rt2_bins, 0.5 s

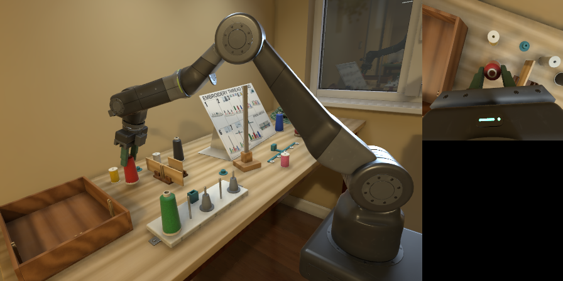R 724 264 101, 32 14 -94, 39 -92 0, 37. Base. Camera -32 606 419, 67 -66 -33, -72 -69 -7

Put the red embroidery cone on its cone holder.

0 60 118 163 129 129 134 254 128 128 128
